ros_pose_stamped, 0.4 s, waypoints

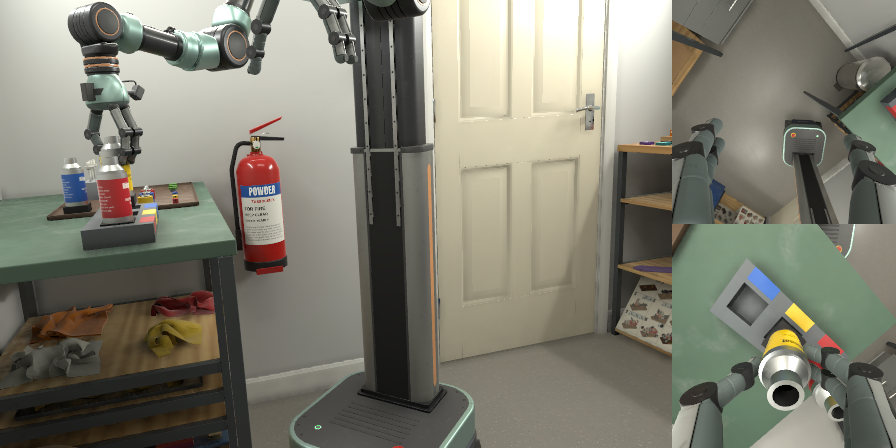R 561 -231 1007, 0 1 -100, -8 100 1, 42, tips 0 -30 145, 12 28 146, -12 30 147. L 596 233 1134, 0 0 -100, 0 -100 0, 126, tips 0 75 145, 12 -74 147, -12 -74 147. Base. Camera 1196 676 1058, -82 -54 -20, -54 84 -6
right_pose: {position: {x: 0.5614, y: -0.2312, z: 1.0069}, orientation: {x: 0.040, y: -0.999, z: -0.003, w: 0.001}}
right_gripper: {position: 0.0415}
right_thumb: {thumb_x: 0.0000, thumb_y: -0.0299, thumb_z: 0.1451}
right_index: {index_x: 0.0115, index_y: 0.0278, index_z: 0.1463}
right_middle: {middle_x: -0.0115, middle_y: 0.0296, middle_z: 0.1469}
left_pose: {position: {x: 0.5961, y: 0.2333, z: 1.1343}, orientation: {x: 1.000, y: 0.000, z: -0.001, w: 0.000}}
left_gripper: {position: 0.1261}
left_thumb: {thumb_x: 0.0000, thumb_y: 0.0751, thumb_z: 0.1454}
left_index: {index_x: 0.0115, index_y: -0.0741, index_z: 0.1465}
left_middle: {middle_x: -0.0115, middle_y: -0.0741, middle_z: 0.1465}
base: {forward: 0.0000, left: 0.0000, turn_left: 0.000}

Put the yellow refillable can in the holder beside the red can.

right_pose: {position: {x: 0.5608, y: -0.2324, z: 1.0016}, orientation: {x: 0.039, y: -0.999, z: -0.005, w: -0.001}}
right_gripper: {position: 0.0270}
right_thumb: {thumb_x: 0.0000, thumb_y: -0.0137, thumb_z: 0.1405}
right_index: {index_x: 0.0115, index_y: 0.0173, index_z: 0.1436}
right_middle: {middle_x: -0.0115, middle_y: 0.0167, middle_z: 0.1440}
left_pose: {position: {x: 0.5954, y: 0.2325, z: 1.1348}, orientation: {x: 1.000, y: 0.000, z: -0.001, w: 0.000}}
base: {forward: 0.0001, left: 0.0002, turn_left: 0.000}
